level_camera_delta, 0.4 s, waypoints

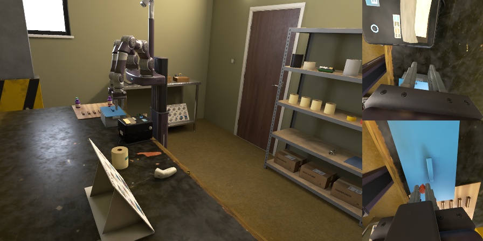R -543 574 2018, -1 100 0, -88 -1 -47, 16. L -434 537 1732, -1 100 1, -89 0 -46, 30. Base. Camera 1622, 2 33 94, 100 -5 0

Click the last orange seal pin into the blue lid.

R543503363499501499484 L500500499500500500500
